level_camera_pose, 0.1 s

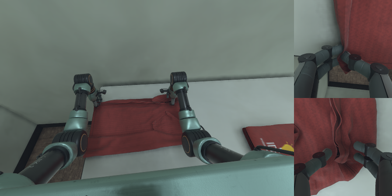R 161 668 458, -1 99 10, -6 -10 99, 39, tips 0 -29 146, 12 27 147, -12 27 147. L -330 675 437, 0 100 5, 10 5 -99, 0, tips 0 4 140, 12 -7 144, -12 -7 144. Base. Head -6 54. Camera 710, 0 81 58, 100 0 0
R540667365499599510494490599039t500500500i500500500m500500500 L417669359500600505510505401000t500500500i500500500m500500500 B500500500 E500500

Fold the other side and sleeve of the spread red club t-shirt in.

R540668365499599510494490599039 Lt500483489i500517492m500518491
